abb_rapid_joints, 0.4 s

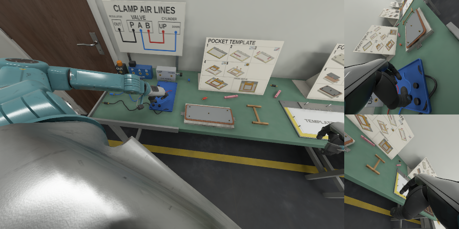R joints 78 55 -78 110 41 -69 47, 556 -270 153, 12 -19 -97, 98 18 9, 29, tips 15 16 125, 16 77 126, 6 44 74. L joints 3 82 -25 121 33 -36 26, 425 390 48, 19 24 -95, -89 46 -6, 13, tips 17 -27 106, 18 -67 107, 6 -44 74. Torso joints 341. Base. Head 38 54. Camera 114 45 537, 46 36 -81, 62 -78 0
T_ROB_R: MoveAbsJ [78.1,55.2,-77.8,109.9,41.3,-69.1,46.7], vmax, fine, tool0;
T_ROB_R: g_MoveTo 29.1;
T_ROB_R: Set_thumb [15.2,16.3,124.5];
T_ROB_R: Set_index [15.6,76.8,125.9];
T_ROB_R: Set_middle [6.4,44.0,74.0];
T_ROB_L: MoveAbsJ [2.5,82.1,-25.1,121.2,32.7,-36.5,25.7], vmax, fine, tool0;
T_ROB_L: g_MoveTo 12.9;
T_ROB_L: Set_thumb [17.0,-27.3,105.9];
T_ROB_L: Set_index [17.5,-66.6,107.3];
T_ROB_L: Set_middle [6.1,-43.9,74.3];
Set_torso [340.9];
Set_base [0.0,0.0,0.0];
Set_head [38.3,54.1];

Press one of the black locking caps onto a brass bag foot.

T_ROB_R: g_MoveTo 29.3;
T_ROB_R: Set_thumb [15.4,16.1,124.7];
T_ROB_R: Set_index [15.6,77.0,125.9];
T_ROB_R: Set_middle [6.4,44.0,74.1];
T_ROB_L: MoveAbsJ [2.5,78.0,-26.7,118.9,30.2,-36.4,23.6], vmax, fine, tool0;
T_ROB_L: g_MoveTo 13.2;
T_ROB_L: Set_thumb [17.0,-27.1,106.0];
T_ROB_L: Set_index [17.5,-66.7,107.3];
T_ROB_L: Set_middle [6.1,-43.9,74.6];
Set_head [38.2,54.0];
